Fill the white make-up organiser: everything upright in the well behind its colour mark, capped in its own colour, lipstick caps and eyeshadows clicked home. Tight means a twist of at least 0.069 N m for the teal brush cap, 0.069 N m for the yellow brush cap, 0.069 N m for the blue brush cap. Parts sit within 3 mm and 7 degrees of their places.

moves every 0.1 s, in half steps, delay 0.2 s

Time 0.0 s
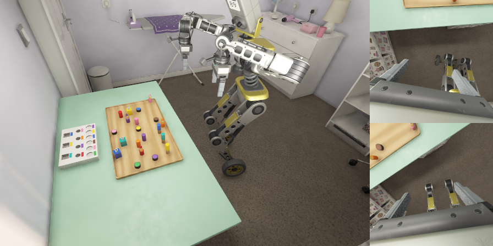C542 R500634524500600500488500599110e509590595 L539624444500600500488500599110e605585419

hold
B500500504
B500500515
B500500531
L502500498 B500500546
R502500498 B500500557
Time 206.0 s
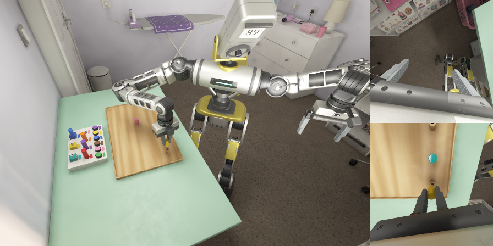C542 R482673403500600500581500558019e427634449 L621623370500600500404500529110e670586420

R404448498502468500500
R396464498500468500500
R392478497500468502500
R390490497500468502500
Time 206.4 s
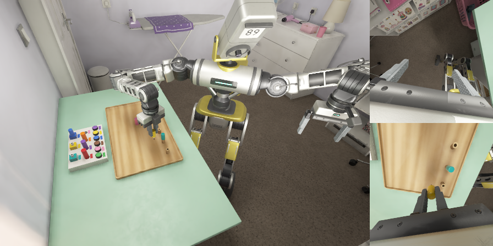C542 R465659403501600500567499574019e423624457 L621623370500600500404500529110e670586420

R388496497500468500500
R388500499500468500500
R390500499500468502500
R390500497498466502500
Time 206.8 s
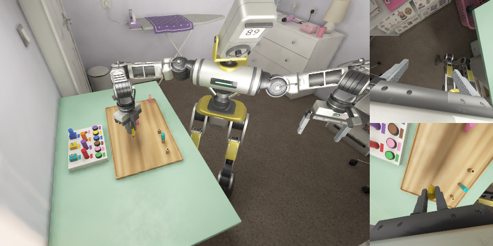C542 R441657403501600500548499587019e422619469 L621623370500600500404500529110e670586420

R388500497498466502500
R388502497500468502500
R390502497500468500500
R390500497500468500500e499502476
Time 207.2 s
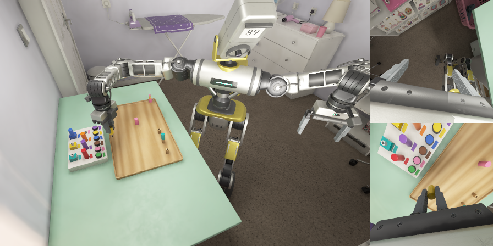C542 R417657403500600500526500596019e422617474 L621623370500600500404500529110e670586420

R388500495500466502500e500500464
R388500495500466502500
R394502496500468502500
R398506496500470502500
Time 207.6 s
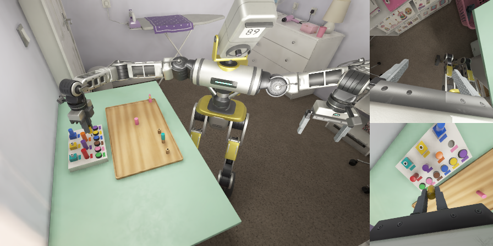C542 R393657403501600500503500600019e422618468 L621623370500600500404500529110e670586420

R412524495500472504500
R428546496500474504500
R454552497502482502500
R482544497
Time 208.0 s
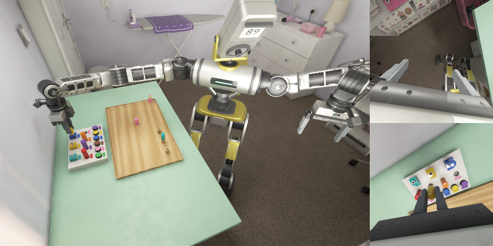C542 R373661403501600500482501598019e423617454 L621623370500600500404500529110e670586420

R498528496500498502500
hold
hold
hold
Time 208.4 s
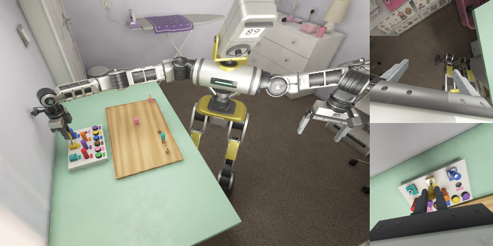C542 R369669403500600500476500597019e425619448 L621623370500600500404500529110e670586420

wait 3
R500502498
R498506498
R498514500
R500522502
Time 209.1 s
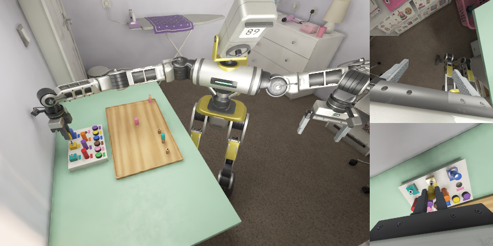C542 R369669403500600500476500597019e425619448 L621623370500600500404500529110e670586420

R500530500
R500534500
R500532500
R500522500
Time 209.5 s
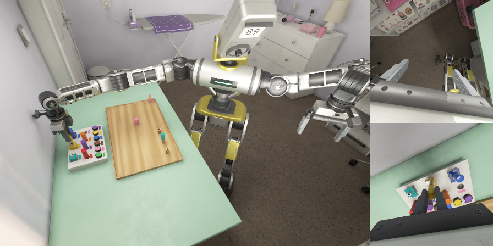C542 R369673403500600500476500597019e425620447 L621623370500600500404500529110e670586420

R500512500
R500504500
hold
hold
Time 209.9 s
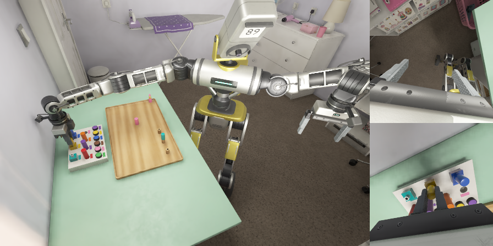C542 R369678403500600500476500597019e425622447 L621623370500600500404500529110e670585420

R500504500500500500508
hold
R500504500500522500500
R500504500500560500500
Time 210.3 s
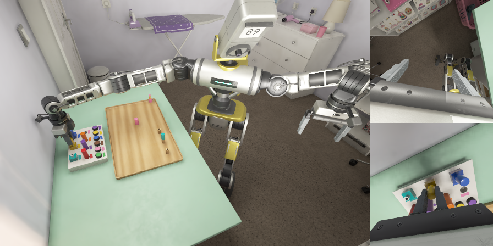C542 R369678403500600500476500597019e425622447 L621624370500600500404500529110e670586420

R500504500500588500500
R500504500500598500500
R500504498500600500500
R500502498500600500500
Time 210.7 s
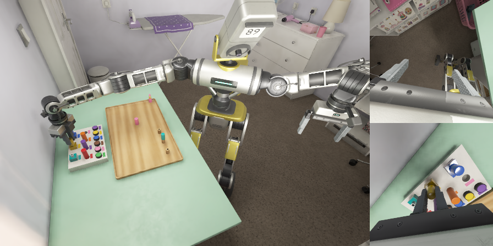C542 R369678403500600500522500597019e425622447 L621623370500600500404500529110e670586420

R500502498500600500500
R498502500500600500500
R498502500500600500500
R500502500500600500500
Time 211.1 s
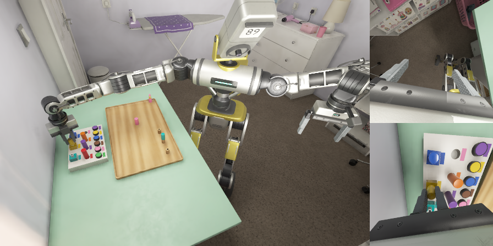C542 R369678403500600500582500558019e425623447 L621623370500600500404500529110e670586420

R500502500500598500500
R500502500500598500500
R498502500500578500500
R498502500500538500500
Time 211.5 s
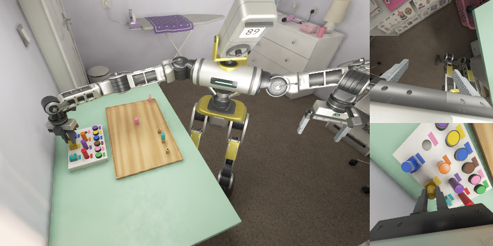C542 R369678403500600500599500488019e426623447 L621623370500600500404500529110e670586420

hold
hold
R500502500500500502510
R500502500500500502509
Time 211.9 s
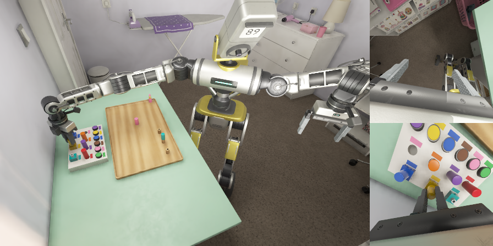C542 R369678403501600500593500463019e426623446 L621623370500600500404500529110e670586420

R498500500500494500500
R500498500500460500500
R500498498500422500500
R500500502500404500500
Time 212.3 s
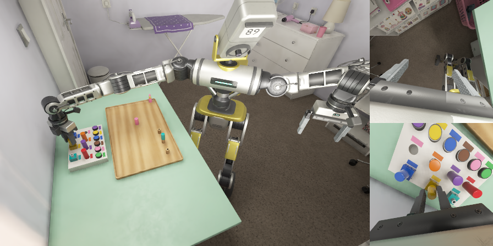C542 R368678403500600500595500468028e426623447 L621623370500600500404500529110e670586420

R500500498500402500500
R500500500500402500500
R500500498500400500500
R500500500500400500500
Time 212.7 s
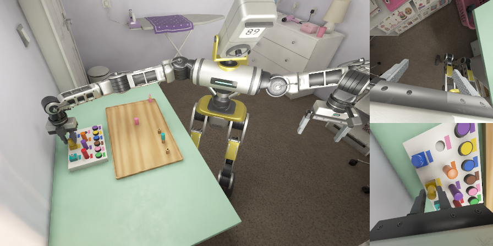C542 R369678403500600500593500536028e425623447 L621623370500600500404500529110e670586420

R500500500500400500500
R500500500500402500500
R500498500500402500500
R500500500500400500500
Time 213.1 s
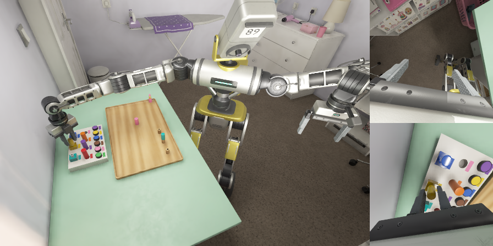C542 R369678403500600500545500589028e425622447 L621623370500600500404500529110e670586420

R500500500500408500500
R500500500500442498500
R500500500500478498500
R500500500500496500500
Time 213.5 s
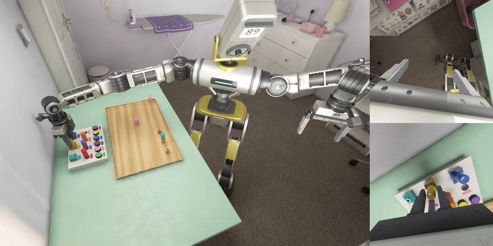C542 R368678403500600500479500598028e425622448 L621623370500600500404500529110e670586420

R500500500500500500488
hold
hold
hold
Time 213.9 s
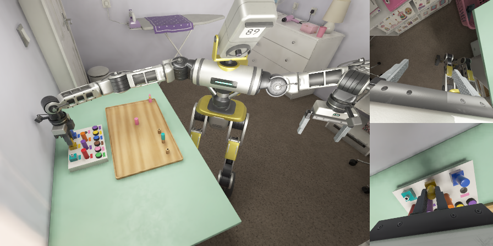C542 R369678403500600500475500597019e425622447 L621623370500600500404500529110e670586420

hold
R500502500
R500504500500508500500
R500504500500542500500
R500504500500578500500
R500504500500596500500
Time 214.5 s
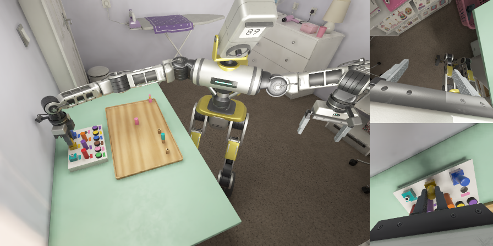C542 R369678402500600500481500598019e425622447 L621623370500600500404500529110e670586420

R500504500500600500500
R500504500500600500500
R500504500500600500500
R500504500500600500500
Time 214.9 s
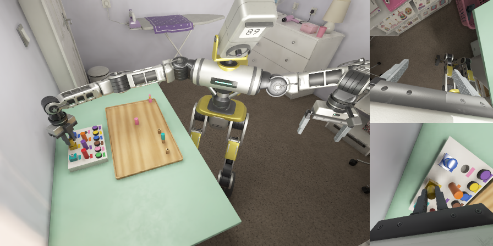C542 R369678403500600500547500588019e425622447 L621623370500600500404500529110e670586420

R500502500500600500500
R498502500500600500500
R498502500500600500500e504510498
R500502500500600500500
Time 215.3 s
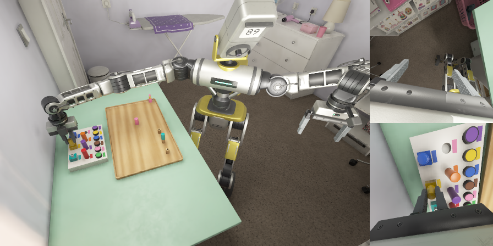C542 R369678403500600500594500534019e425622447 L621623370500600500404500529110e670586420

R500502500500594500500
R498502500500558502500
R498502500500522502500
hold
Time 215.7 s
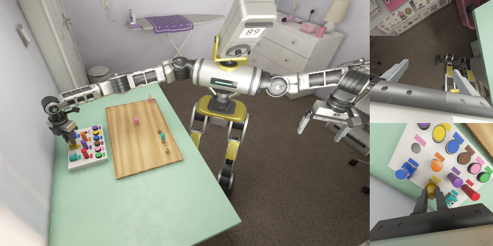C542 R369678403501600500594499467019e426623447 L621623370500600500404500529110e670586420

hold
R498502500500498500509
hold
R500500498
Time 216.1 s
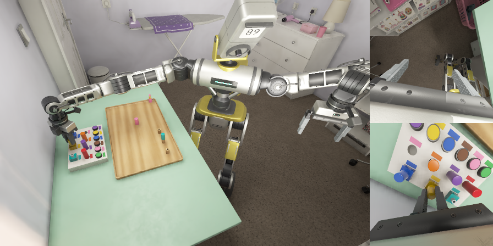C542 R369678403500600500593500463020e426624447 L621623370500600500404500529110e670586420

hold
R500498500500494500500
R500500500500460500500
R500500500500424500500
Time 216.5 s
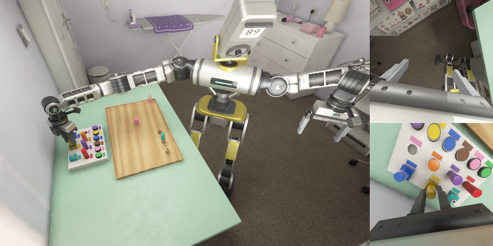C542 R369678402500600500593500464028e426624447 L621623370500600500404500529110e670586420

R500500500500404500500
R500500500500402500500
R500500500500402500500
R500500502500400500500
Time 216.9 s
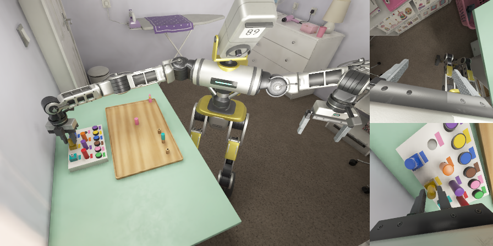C542 R369678402500600500598500519028e426623447 L621623370500600500404500529110e670586420

R500500502500400500500
R500500500500402500500
R500500498500402500500
R500500498500400500500
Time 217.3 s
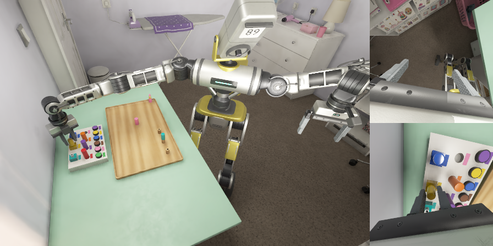C542 R369678403500600500561500579028e425623447 L621623370500600500404500529110e670586420

R500500500500400500500
R500500500500408500500
R500500500500442500500
R500500500500478500500
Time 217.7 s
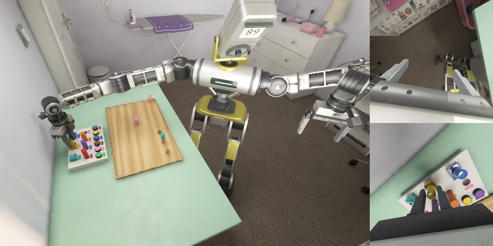C542 R369678403500600500493500600028e425622447 L621623370500600500404500529110e670586420

hold
R500500500500500500488
hold
hold
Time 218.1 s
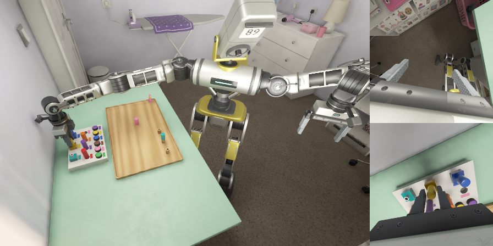C542 R369678402500600500475500597023e425622447 L621623370500600500404500529110e670586420

R500502500
R500504500500508500500
R500504500500542500500
R500504500500578500500
R500504500500596500500
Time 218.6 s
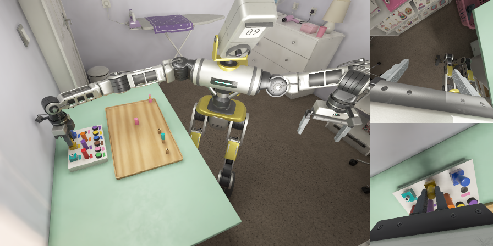C542 R369678402500600500481500598019e425622447 L621623370500600500404500529110e670586420

R500504500500600500500
R500504500500600500500
R500504500500600500500
R500502500500600500500
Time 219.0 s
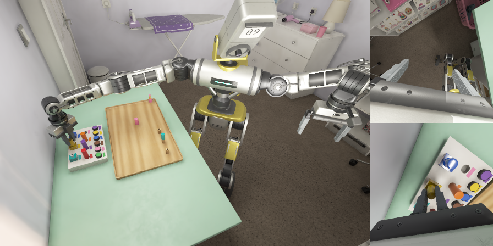C542 R369678402500600500547500588019e425622447 L621623370500600500404500529110e670586420

R500502500500600500500
R500502500500600500500
R500502500500600500500
R500502500500600500500
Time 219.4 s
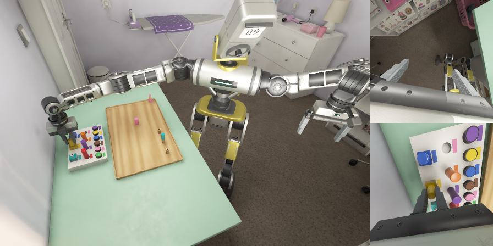C542 R369678403500600500594500534019e426623447 L621623370500600500404500529110e670586420

R498502500500592500500
R498502500500558500500
R498502500500522500500
hold
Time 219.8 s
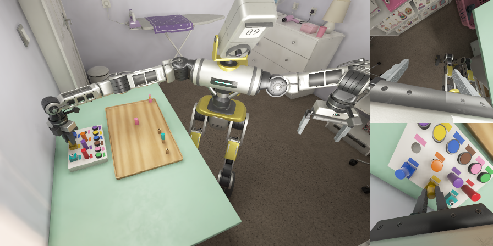C542 R369679403501600500594500467019e426623446 L621623370500600500404500529110e670586420

hold
R500502500500500502510
R500500500500500502509
hold
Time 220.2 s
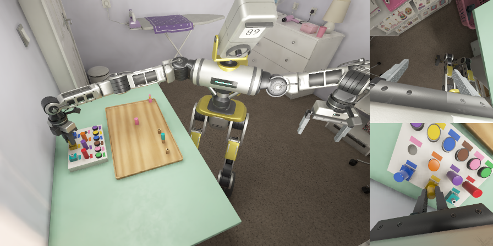C542 R369679403501600500593500463019e426623446 L621623370500600500404500529110e670586420

hold
R500500500500478500500
R500500500500438500500
R500500500500410500500
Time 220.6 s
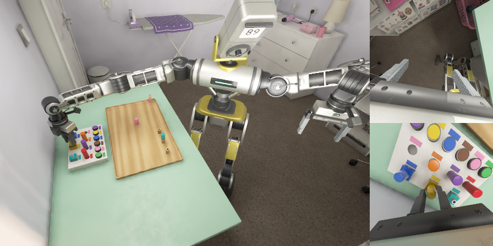C542 R369679403500600500594500465028e425623447 L621623370500600500404500529110e670586420

R500500500500402500500
R500500500500400500500
R500500500500400500500
R500500498500400500500
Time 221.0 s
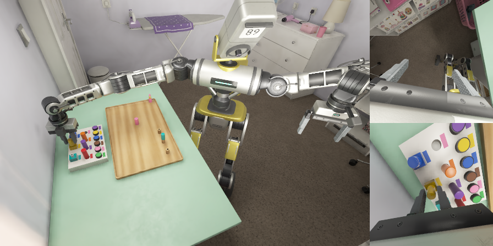C542 R369679403500600500596500528028e425623447 L621623370500600500404500529110e670586420

R500500498500400500500
R500500500500400500500
R500500502500400500500
R500500500500400498500
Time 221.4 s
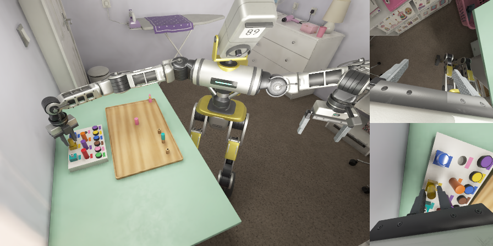C542 R369679402500600500552500585028e425622447 L621623370500600500404500529110e670586420

R500500500500400498500
R500500500500422500500
R500500502500462502500
R500500500
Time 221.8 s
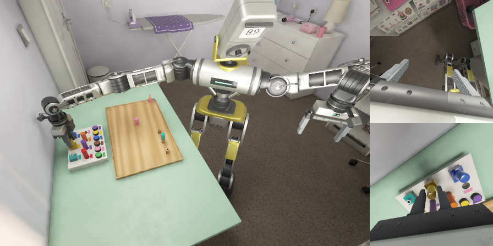C542 R369679402500600500483500598028e425622447 L621623370500600500404500529110e670586420

hold
R500500500500500500488
hold
R500500500
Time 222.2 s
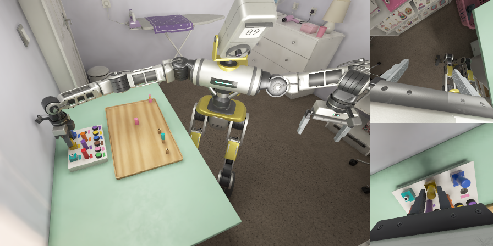C542 R369679403500600500474500596028e425622448 L621623370500600500404500529110e670586420

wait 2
R500502500
R500504500500522498500
R500504500500562498500
R500504500500590500500
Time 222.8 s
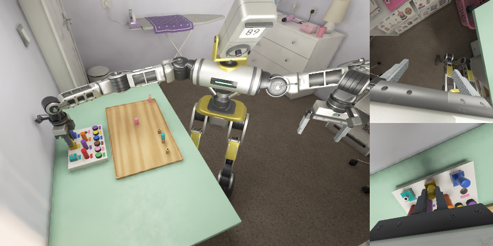C542 R369679403500600500473500596019e425622448 L621623370500600500404500529110e670586420

R500504500500600500500
R500504500500602500500
R500504500500602500500
R500504500500600500500e502510498
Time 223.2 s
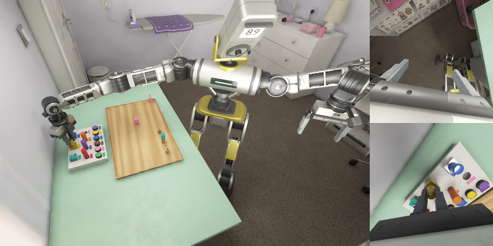C542 R369679403500600500529500596019e425622447 L621623370500600500404500529110e670586420

R500502500500600500500
R500502500500602500500
R498502500500602500500
R498502500500600500500
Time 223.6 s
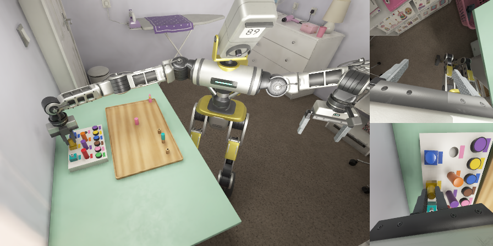C542 R369679403500600500586500551019e426623447 L621623370500600500404500529110e670586420

R498502500500600500500
R500502500500578502500
R500502500500538502500
R500502500500510500500
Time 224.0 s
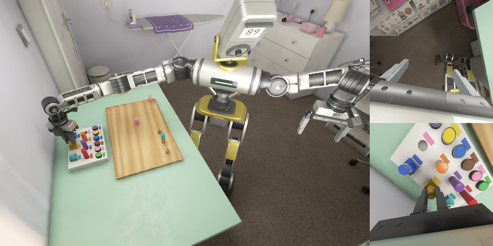C542 R369679403501600500598499479019e426623446 L621623370500600500404500529110e670586420

hold
hold
R498502500500498500509
R498500500
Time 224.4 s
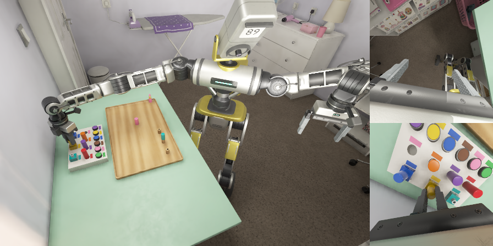C542 R369679403500600500593500463019e426623447 L621623370500600500404500529110e670586420

hold
hold
R502500498500478500500
R500500498500438500500
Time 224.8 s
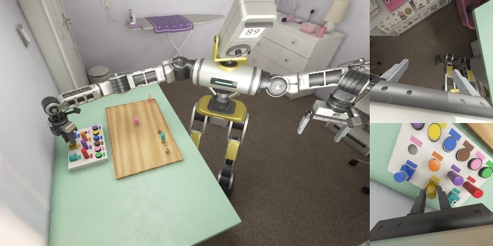C542 R368679403500600500593500463028e426623446 L621623370500600500404500529110e670586420

R500500500500410500500
R500500500500400500500
R500500502500400500500
R500500500500400500500
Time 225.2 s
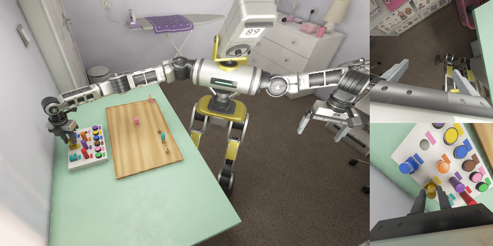C542 R369679402500600500600500501028e426623446 L621623370500600500404500529110e670586420

R500500500500398500500
R500500500500398500500
R498500500498400500500
R500500500498400500500
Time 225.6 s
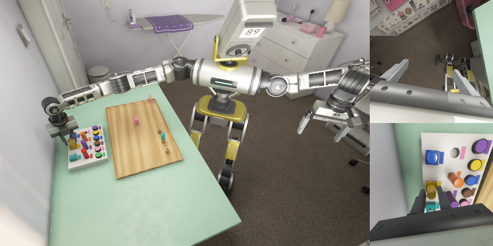C542 R369679402500600500573500569028e426623446 L621623370500600500404500529110e670586420

R500500500500400500500
R500500500500398500500
R500500500500420500500
R500500502500460500500
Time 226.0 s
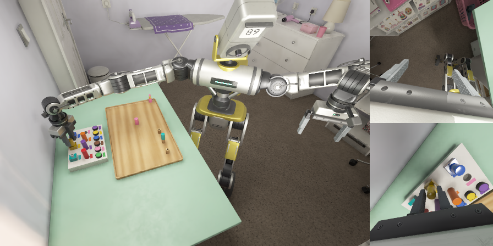C542 R368679403500600500507500600028e425622447 L621623370500600500404500529110e670586420

hold
hold
R500500500500502500488
hold
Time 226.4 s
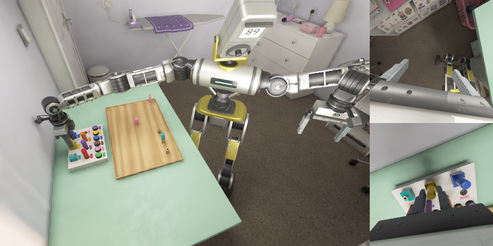C542 R368679403500600500470500596028e425622447 L621623370500600500404500529110e670586420

hold
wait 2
R500502500
R500504500500522500500
R500504500502562500500
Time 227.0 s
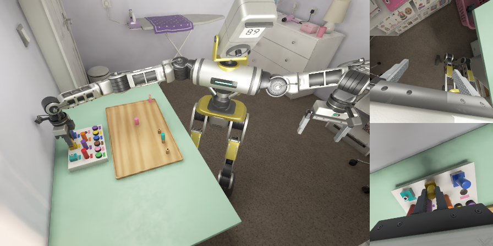C542 R368679403500600500471500596019e425622447 L621623370500600500404500529110e670586420

R500504500502590500500
R500504500500600500500
R500504500500602500500
R500502500500602500500
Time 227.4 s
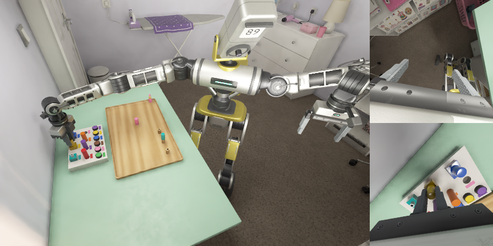C542 R369679403500600500518500598019e426622447 L621623370500600500404500529110e670586420

R500502500500602500500
R500502500500602500500
R500502500500602500500
R500502500500602500500
